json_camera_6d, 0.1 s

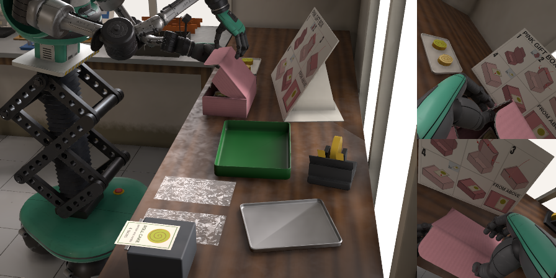R 63 -293 1692, -23 76 60, 94 33 -5, 57, tips 15 11 124, 21 83 126, 4 83 126, -13 84 121, -28 85 109. L 74 -279 1838, 77 52 -37, -55 24 -80, 2, tips 15 -35 125, 21 -51 125, 3 -53 126, -12 -47 122, -27 -49 109. Base. Camera 1481, -2 -89 -46
{"right": {"position": [0.063, -0.293, 1.692], "rotation": [0.236, -0.559, 0.795, 0.944, 0.327, -0.051], "gripper": 0.057, "thumb": [0.015, 0.011, 0.124], "index": [0.021, 0.083, 0.126], "middle": [0.004, 0.083, 0.126], "ring": [-0.013, 0.084, 0.121], "little": [-0.028, 0.085, 0.109]}, "left": {"position": [0.074, -0.279, 1.838], "rotation": [0.324, -0.821, -0.470, -0.549, 0.241, -0.800], "gripper": 0.002, "thumb": [0.015, -0.035, 0.125], "index": [0.021, -0.051, 0.125], "middle": [0.003, -0.053, 0.126], "ring": [-0.012, -0.047, 0.122], "little": [-0.027, -0.049, 0.109]}, "base": [0.000, 0.000, 0.000]}

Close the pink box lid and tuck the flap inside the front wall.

{"right": {"position": [0.063, -0.292, 1.690], "rotation": [0.240, -0.562, 0.792, 0.943, 0.329, -0.052], "gripper": 0.057, "thumb": [0.015, 0.010, 0.124], "index": [0.021, 0.082, 0.126], "middle": [0.004, 0.083, 0.126], "ring": [-0.013, 0.084, 0.121], "little": [-0.028, 0.086, 0.109]}, "left": {"position": [0.074, -0.279, 1.838], "rotation": [0.324, -0.821, -0.470, -0.549, 0.241, -0.800], "gripper": 0.000, "thumb": [0.014, -0.040, 0.124], "index": [0.021, -0.049, 0.125], "middle": [0.004, -0.051, 0.125], "ring": [-0.012, -0.047, 0.122], "little": [-0.027, -0.049, 0.109]}, "base": [0.000, 0.000, 0.000]}
